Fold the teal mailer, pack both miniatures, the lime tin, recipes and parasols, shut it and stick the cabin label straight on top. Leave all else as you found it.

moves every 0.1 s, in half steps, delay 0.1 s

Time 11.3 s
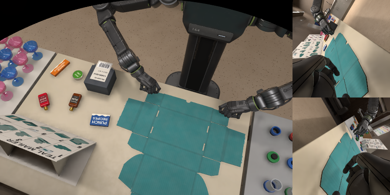C561 R501727384501594467593487465025t514513591i513565591m506536562r492534556l482533550e449669470 L588726352478594475594514469025t513487591i513434591m505464562r492467556l482467550e681655377

hold
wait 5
L501498502
hold
hold
R502522499 L501522502498500501500
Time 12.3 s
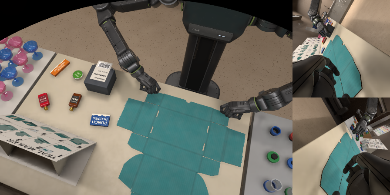C561 R501727384501594467593487465025t514513591i513565591m506536562r492534556l482533550e449669470 L588727352478594476594514467025t513487591i513434591m505464562r492467556l482467550e681655377

R504544499 L500542500
R506550498 L500550500
R506540500e502512487 L498540501
R504522499 L499522502
hold
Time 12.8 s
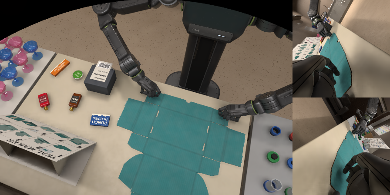C561 R502734383501594467593486465025t513513590i513565591m506536562r492534556l482533550e449671467 L588734352477594475593514467025t513487590i513434591m505464562r492467556l482467550e679657375

hold
hold
Lt502500500
hold
R504504499 L497502503
R510502497 L491502505
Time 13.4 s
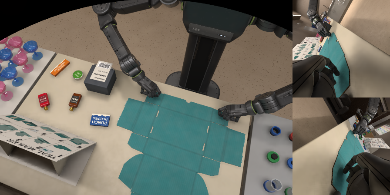C561 R502734383500594467593487465025t513514590i513565591m506536562r492534556l482533550e449671467 L588734352478594475594513467025t512487590i513434591m505464562r492467556l482467550e679657375

R513502496 L486500508t503500500
R517500495 L484500509t503500501e489506491
R516496497499498496500 L486496508501502504500e498510499
R512490498495496491500 L492490507502502508500
R510476499493494485500t502500500 L493476506504504513500
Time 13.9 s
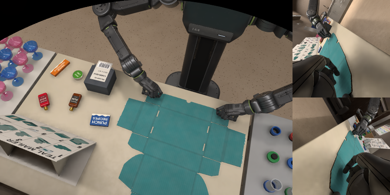C561 R504734383503594466593485466027t513511591i513565591m506536562r492534556l482533550e449672466 L586733353476594476593515467027t514489592i513434591m505464562r492467556l482467550e678658374

R512456498492494481500 L492456507506506519500
R518440499491494478500t501503499 L486440510506508521500t500497499
R528430496489492478500 L477430513507508523500t499496498
R538434493490492480500t500506498 L467432516506506521500t499494497
R543444489492494481500 L460444518506506519500
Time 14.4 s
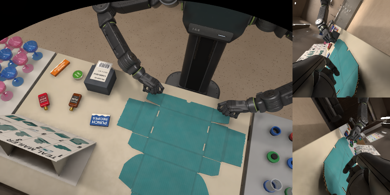C561 R507723382515591461592472471030t514509592i513565591m506536562r492534556l482533550e449670468 L583723355464591480589528464029t514491592i513434591m505464562r492467556l482467550e681659378

R525474492497496490500t501507497 L478474509503502510500t501493497
R489514503503502503500t502507498 L511514497499498496500t501494498
R460556512507506515500 L538556487495494485500
R453590516509508522500t503503499 L547588484493492477500e494502493
R465588515508508520500t503501500 L536588489494494479500t501500500
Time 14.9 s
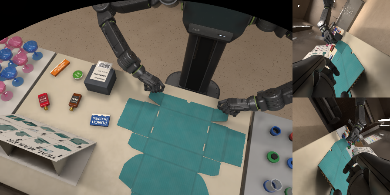C561 R505725382512592462592475470023t513516589i513565591m506536562r492534556l482533550e449670469 L585725354467592479590524465022t513484589i513434591m505463562r492467556l482467550e682659379

R480560510 L521560494496496487500
R492528507t500499501 Lt501501501
Rt498497501 Lt500503501
Lt499503501
Rt498498501 Lt499502501
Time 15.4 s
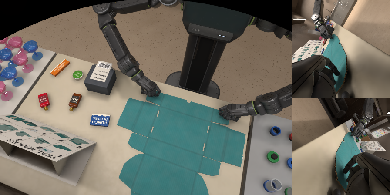C561 R502733383506593464593481467024t514514590i513566591m506536562r492534556l482533550e449671469 L588733353473593477592519466024t514486590i513434591m505463562r492467556l482467550e680660377

R504500499 L497500503
R524498495499500496500 L481498508501502502500
R543492489498498492500 L465492515502502506500
R550470487497498490500 L458470519503504510500
R548448487495496491500 L458448519503504511500
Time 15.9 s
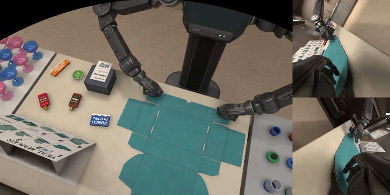C561 R507732382509593464592478468025t513514591i513566591m506536562r492534556l482533550e450673466 L584732354470593478591521465025t513487590i513434591m505463562r492467556l482467550e679660375

R550436485496498493500 L454436520
R557438483e500496465 L444438523
R568454477 L433452527
R575470473 L426470531e443478448
R577496473501500502500 L422496532500500500500e433494445
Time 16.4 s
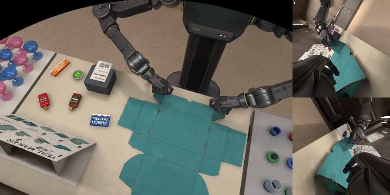C561 R519721378512592462592475469025t513513591i513566591m506536562r492534556l482533550e450674459 L572721358467592479590524464025t513487591i513434591m505463562r492467556l482467550e673655369

R576518475501500504500 L424518533499500498500
R568540477502502506500 L431540529498498494500
R559554482502504508500t500500499 L443554526498498494500
R542556487m500499500 L461554516
R525544492t501501499m500498499 L478540509499498498500
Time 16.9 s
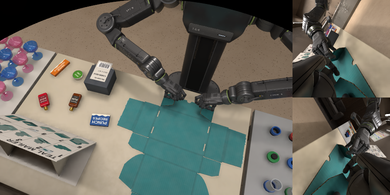C561 R532729373508593464592480468026t513513590i513566591m506537562r492534556l482533550e455684447 L559729364471593478591520465025t513487591i513434591m505463562r492467556l482467550e661664362

R510522499t502501500 L491522505
R501504504 L501504504
R484472509 L518472497
R465440515 L536442489
R444426521m500501500 L556426479
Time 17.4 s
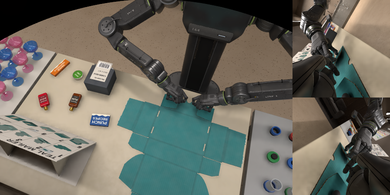C561 R531728373507593464592480467025t515514590i513566591m505536562r492534556l482533550e455683448 L560727363471593478592520465025t513486590i513434591m505463562r492467556l482467550e662663362

R431426527 L572426474
R429424528t499500500 L574424474500498500500
R431424521 L566424470
R429442486501500502500 L543442443
R423468446t499499500 L523466411499500498500
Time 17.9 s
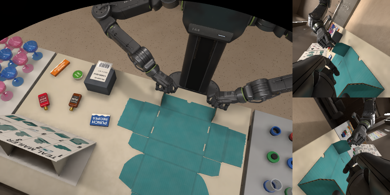C561 R517713377507593464592480467025t514514590i513566591m505537562r492534556l482533550e449670459 L573713357471593477592520466025t513486590i513434591m505463562r492467556l482467550e675651371

R420492414503500503500 L507490383499500496500e477502480
R418506401503502503500 L499504371499498496500e460508466
R423516398501502504500e507512460 L495516372499498496500e451514461
R426524401501502504500e520520427 L494524375497498497500
R432532399502502506500 L490534378496498495500
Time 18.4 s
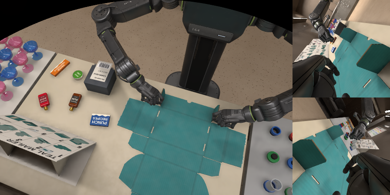C561 R500714358506594465593482467026t513513590i513566591m505537562r492534556l482533550e451672448 L573713332474594477592518466025t513486590i513434591m505463562r492467556l482467550e668653365

R434540399 L486540379
R435546396500502506500 L485544379497498497500e418540456
R433546397 L485546379497496497500e410540458
R434546399500502506500 L485546379
R440544405 L487544387496496495500
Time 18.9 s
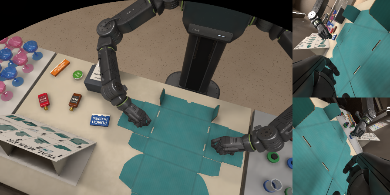C561 R485723334503594466593485466026t513513590i513566591m505537562r492534556l482533550e459678430 L570723304476594477593515466025t513486590i513434591m505463562r492467556l482467550e651661356

R459532433 L490532419
R479518465
R493506490
L502498499
hold
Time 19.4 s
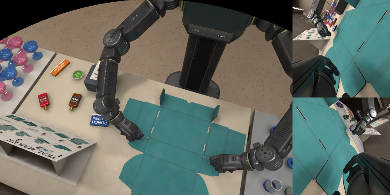C561 R481727328502594466593486466026t513513590i513566591m505537562r492534556l482533550e465679421 L569727296478594476593514467025t513486590i513434591m505463562r492467556l482467550e641666354

L500500500498500501500
hold
hold
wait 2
L501498504
R501498504
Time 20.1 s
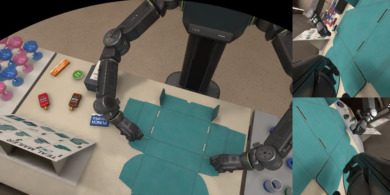C561 R481727328501594466593486466026t513513590i513566591m505537562r492534556l482533550e465679421 L569727296477594475593514467025t513486590i513434591m505463562r492467556l482467550e641666354

hold
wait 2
R502522501 L500520500
R506542500500502500500 L499542498
R506548500 L498548501
R508538498 L498538501
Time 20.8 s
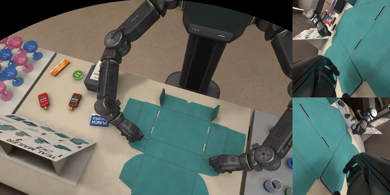C561 R482732327501594466593486465026t513513590i513566591m505537562r492534556l482533550e467682421 L568732296477594475593514467025t513486590i513434591m505463562r492467556l482467550e639669354

R510522499 L493522506
R514508498 L490508507
R516502497t501500500 L486502508
R517500495 L485498507500502500500
R513494496498498494500 L489492505501502504500
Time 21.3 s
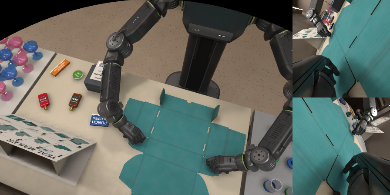C561 R484734327501594466593486465026t513513590i513566591m505537562r492534556l482533550e468683420 L566734296477594475593514467025t513487590i513434591m505463562r492467556l482467550e638671354

R510484499495496489500 L493482504503504511500
R511466501493494483500t502501500 L492464507505506517500
R515446500492492481500e498490501 L488446510506508521500
R524432497490492480500t501503499e496486495 L479432513507508523500
R534428494489492478500t500504499 L472430517507508523500e498504501
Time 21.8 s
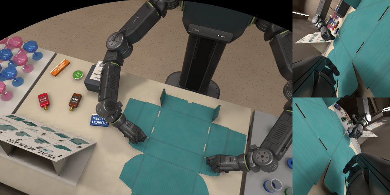C561 R485727326511592463592476469029t515510592i513566591m505537562r492534556l482533550e467682420 L565727297467592479590524464028t513490592i513434591m505463562r492467556l482467550e639671354

R541436490492492480500t500505498 L463438517506508519500t500496498e492506500
R538456488495494485500t500506498 L465456517505506515500t500495498
R508494498499498498500t501506498 L495494504501500502500
R474534510505504511500 L528534489497496489500t502497499
R457574515508508520500 L547574482494492479500t503498499
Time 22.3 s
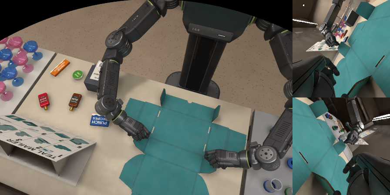C561 R488720325517590461591470472024t513515589i513566591m505537562r492534556l482533550e467681420 L562720298462590481588529463024t512486590i513434591m505463562r492467556l482467550e639671354

R459594517509508522500t502501500 L545592482493492477500
R472576512507506517500 L531574491495494483500
Rt501500501 Lt501500500
Rt499498501 Lt500502501
Rt498497501 L503502503
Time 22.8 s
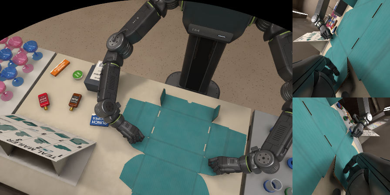C561 R482733327507593465593481467023t515516590i513566591m505537562r492534556l482533550e468683420 L568733296472593477592519465023t514485589i513434591m505463562r492467556l482467550e638675355

Lt499502501
Li500500501
hold
Ri500500501
hold
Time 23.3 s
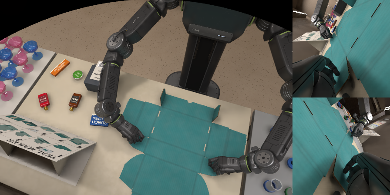C561 R482733327506593465593481467026t513513590i513566591m505537562r492534556l482533550e468683420 L568733296472593477592519465025t513487590i513434592m505463562r492467556l482467550e638675355

Li500501500
R516498497 L490498507501500502500
R536496489497500497500i500499500 L471496513501502504500
R552480484496498493500 L460480518502502508500
R550454485495496489500i500500499e503490489 L458454519503504510500e491484497
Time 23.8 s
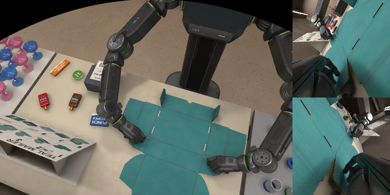C561 R486733326508593464592480467025t513513590i513565592m505537562r492534556l482533550e469684419 L564733297471593478591521465025t513487590i513435592m505463562r492467556l482467550e637675355

R548438486 L458438519503502510500e498474492
R554434484 L450434521
R563446481 L439446527
R573462478499500498500 L430462530
R578486474500500500500 L424486531
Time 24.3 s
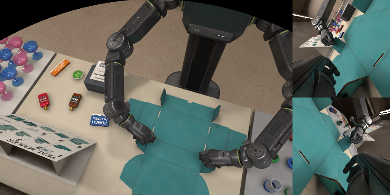C561 R498722322512592462592476469026t513513590i513566591m505537562r492534556l482533550e469680417 L553722301467592480590524464025t513487590i513435592m505463562r492467556l482467550e636670354

R580508474501500502500 L423508529499500498500
R572532476502502506500 L429532528496500495500
R563552479502504508500 L439552525496498493500e443514498
R547558484m500499500 L454558520496498493500t500499500
R530552489501502504500t501502500 L472554511i500499500m500501499
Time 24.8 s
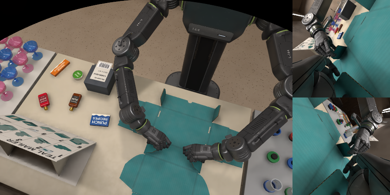C561 R512728317508593464592479467026t513513590i513566591m505537562r492534556l482533550e477683410 L540728306470593478591521464025t513487590i513435592m505463563r492467556l482467550e626672353

R515530495 L487530506499498498500m500501500
hold
R492482509 L511482501
R475450514e471474509 L527450494
R451428519 L549428483
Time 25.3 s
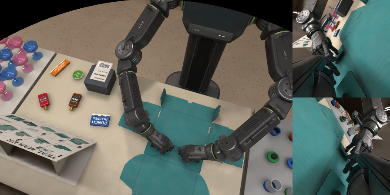C561 R512729316507593464592480467025t513514590i513566591m505537563r492534556l482533550e477683410 L539729306471593477592520465025t513487590i513434592m505464563r492467556l482467550e626672353

R433424527 L567424480
R428424530t500499500 L574424476
R430420530 L572420476e549460502
R428432538506500498500 L578432483506500498500e547466505
R422456553514500498500 L594456493513500494500e548474506
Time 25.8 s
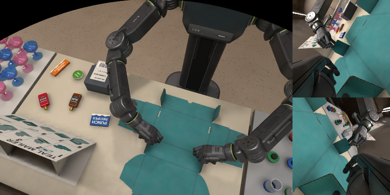C561 R498714322507593464592480467025t513513591i513566591m505537563r492534556l482533550e467675417 L553713301472593477592520465025t513487590i513434592m505464563r492467556l482467550e638664353

R419486572520500496500 L607486503518500490500e554484513
R420506582524500495500 L616506511520500490500e555494515
R428522593524500495500 L614522524521500487500e556502519
R439534596524500495500 L608536534521500487500e557508524
R448546599524500495500 L605546544521500487500e555506523
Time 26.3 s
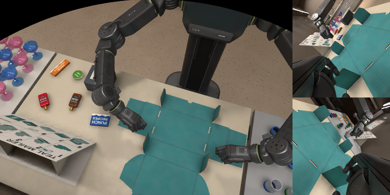C561 R483714338510597477592482464025t513513591i513566591m505537563r492534556l482533550e459674428 L576714304478597490593517468025t513487590i513434592m505464563r492467556l482467550e651662356

R455552601524500495500 L600552547520500490500
R456556603524500495500 L599556550520500490500
R458556603522502496500 L597558550520500490500
R467546583518500497500 L578546543516500491500
R480528552 L548528527
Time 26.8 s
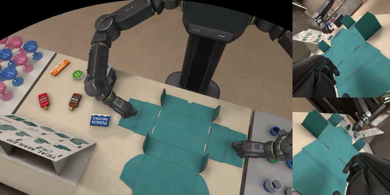C561 R474725358513599492591485461025t513513591i513566591m505537563r492534556l482533550e454676442 L596725314485599503594515470025t513487590i513434592m505464563r492467556l482467550e662664362

hold
hold
hold
hold
R505522503 L501520504
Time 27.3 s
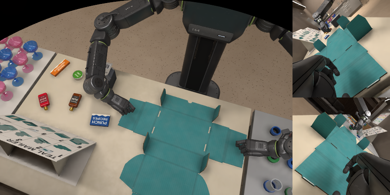C561 R473727361513599494591485461025t513513591i513566591m505537563r492534556l482533550e453676443 L598727315486599505594514470025t513487590i513434592m505464563r492467556l482467550e663665363

R507542502e508512491 L501542504
R507550502 L499548504
R506538500 L495536504
R510522499 L491520505
R514508498 L490510507
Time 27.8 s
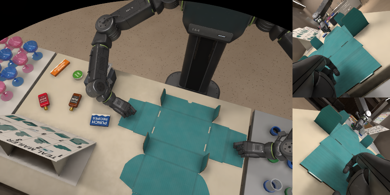C561 R474734361513599494591485461025t513513590i513566591m505537563r492534556l482533550e455678442 L598734315486599505594514470025t513487590i513434592m505464563r492467556l482467550e661668363

R516502497 L488502508
R516500497 L486498508
R511494497498500494500 L489492505502500506500
R510484497495500489500 L491482505503500511500
R511466497493500483500 L491466505505500517500
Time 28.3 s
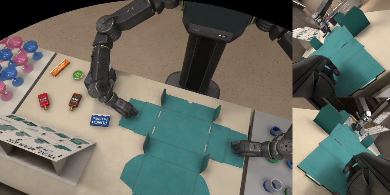C561 R476734360515599494591484461028t514511591i513566591m505537563r492534556l482533550e455679441 L596734316484599505594516471027t514489591i513434592m505464563r492467556l482467550e661668363

R514448498492500480500t499503499 L487448506506500521500
R524434495491500478500 L480434510507500523500e506490500
R531430493489500478500t499506498 L471430513508500525500t499495498e506486500
R538438488492500480500t500507497 L463438515506500521500t499494497
R536456489493500483500 L465456515505502515500t500493497
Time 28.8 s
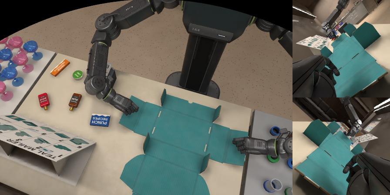C561 R480721359528595487587469462029t513510591i513566591m505537563r492534556l482533550e454677443 L592721318470595509591531472028t513490591i513434592m505464563r492467556l482467550e664666364

R508494498499500496500t501507497 L493494504501502502500t501493498
R474536510505500509500 L526534490497502489500
R457574517510498520500t501503499e504504493 L545574484496500478500
R460592518511498524500t501501500 L543592485492500475500
R474574512508498519500t501500500 L529574491494500481500t501499500
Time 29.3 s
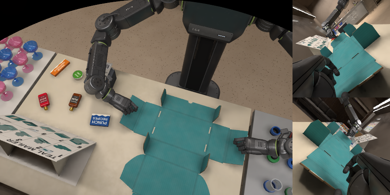C561 R476728360523597490589475462022t514517589i513566591m505537563r492534556l482533550e454678443 L596728316477597508593524471023t514484589i513434592m505464563r492467556l482467550e663667363

R488542508505500511500t501499501 Lt500499500
R495514506t500498501 L507514502t499502501
Rt499497501 Lt499503501
hold
Rt499498501
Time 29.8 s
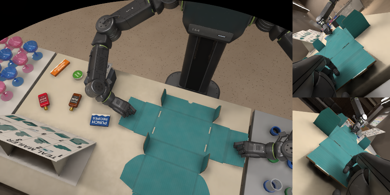C561 R474733361518598493590480461025t514514590i513566591m505537563r492534556l482533550e455679442 L598733316482598506594519471024t513486590i513434592m505464563r492467556l482467550e662669363

hold
hold
R500500500
hold
hold
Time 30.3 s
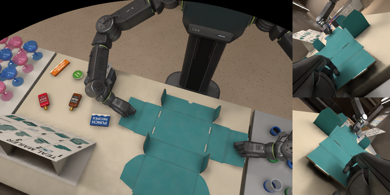C561 R474734361518598493590480461026t513513591i513566591m505537563r492534556l482533550e455679442 L598733316482598506594519471025t513486590i513434592m505464563r492467556l482467550e662669363

hold
R525496492497500497500 L481496508501500504500
R547492484496500493500 L460492514503500510500
R561468480490500482500 L449468517506500519500
R557442481488502474500 L449444519508500527500e500496500
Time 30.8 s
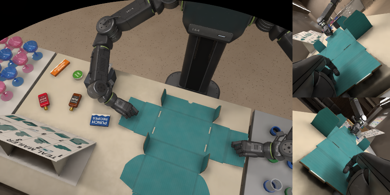C561 R480732359522597491589477462026t513513591i513566591m505537563r492534556l482533550e455680441 L593732317478597507593524471025t513487590i513434592m505464563r492467556l482467550e661670363

R553422482488500474500 L451422519508500527500e504486499
R552416484492500480500 L450414521506500521500
R557418483497500490500 L444418523503500510500
R561422480500500500500t500501499e497472478 L440422524500500500500
R568430475505500511500 L433432527497502489500
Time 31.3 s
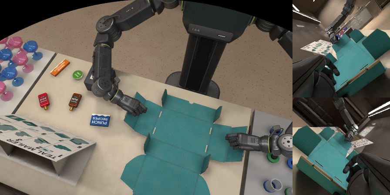C561 R491716354532594486586465462026t513512591i513566591m505537563r492534556l482533550e455678441 L582716321467594511589535472026t513487590i513434592m505464563r492467556l482467550e662665363

R575442473508500520500 L426440531494500479500
R583454471510500526500t501501500 L418454533492500473500
R587466470510500526500 L412464535492500473500e449454469
R593476468509500524500 L408476536492500475500l500500501e435456465
R595488467508500519500t501502499e534482427 L407490537494500481500
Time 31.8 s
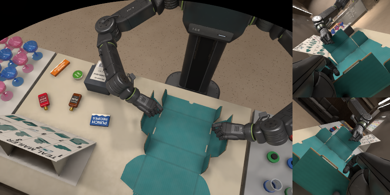C561 R507707349516598493590482461027t514512591i513566591m505537563r492534555l482533550e457671429 L566706327483598506594518471027t513488591i513434592m505464563r492466556l482467549e654656357

R597504467506500513500t500503499e539488430 L407504537496500487500t500498500
R585512470 L417512531498500492500t500497500l501500501
R527508492499502498500 L474508510501500504500
R460498518497502489500t500503499 L542498485503500511500r500500499
R405494539493502483500 L595492467505498517500
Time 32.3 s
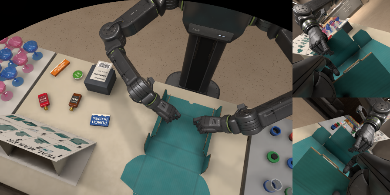C561 R517707344512599495591487461025t514514590i513566591m505537563r492534555l482533549e461670422 L556707331488599504594513470026t513488591i513434592m505464563r492466556l483467550e647654354

R383500548492500481500l501499501 L619498460506498519500t500497499
R376516548493500483500t500501500 L625514458507500517500
R384524545496500487500e472510567 L619524458506500513500e555526531
R416522534t500499501 L587522470t500501500
R452512521t500498501
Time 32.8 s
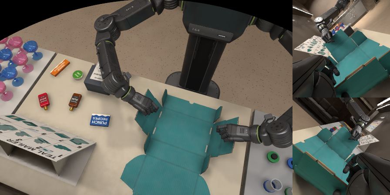C561 R495709353522597490589476461024t514515590i513566591m505537563r492534556l483532550e454672437 L578709322477597508593524471023t513485590i513434592m505464563r492466555l482467550e661659361

Rl500501500 Lt500502501
hold
hold
hold
hold
R480458510 L520460496
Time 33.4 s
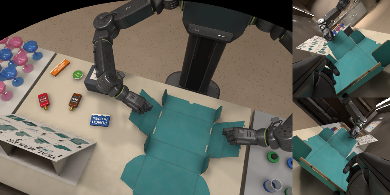C561 R493709354523597491589476461025t514513591i513566591m505537563r492534556l482533550e454672438 L580709322477597508593524471025t513487591i513434592m505464563r492466555l482467550e661659361

R465422521499500502500t500503500i500498501 L533424490498498501500
R480414544493504511500t500503499i500498500m500500499 L516412491499490496500
R514434569486506523500t500508498i501493498m500500498r500500498l500500498 L484430501500478492500
R552464589481508533500t501513497i502488496m500500497r500500497e483476555 L441460512498468486500e484464488
R574480599478510538500t500499501i500500501m500500501r500501500l500499500e478460586 L412484518497460484500e470464478
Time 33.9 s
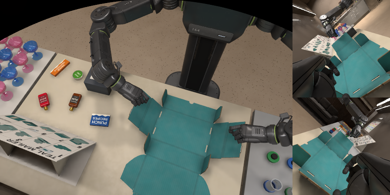C561 R491697361514598486590481460018t514518590i514561590m505537561r492534555l482533549e449666449 L581697320479598506595521478025t513487591i513434592m505464563r492466555l482467550e664654362

R586490604477510540500t500496501r500500501l500500501 L396500521497458484500e452460473
R589496603474510539500t500492501i499508502m500500502 L392510524499456484500
R591516586477508536500t499495500 L395528525500456485500
R589538561480508531500t500502500i500497500 L397550525498454488500
R580566524486506523500t500502500i500496500 L401570524500454492500
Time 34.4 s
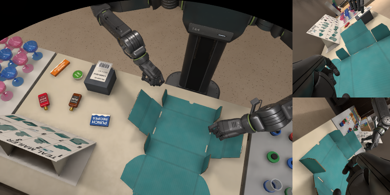C561 R506697379485594470589500455022t514516590i514564591m505537563r492534555l482533550e447660460 L561699324491600501599509507025t513487591i513434592m505464563r492466555l482467550e652646356

R570586496490504516500t501507499i501492498m500500497r500500498l500500498 L404586523500456494500e399480470
R552590486t500503500i500497500m500499500r500500501l501500500 L409594523501456496500
R534582490t500503501i500496501m500500501r500500501 L413596524500458494500
R520566496t500501501i500497501r500500501l500500501 L423592523501462496500
R510552499498500501500t500502500i500495500 L437588521501468496500
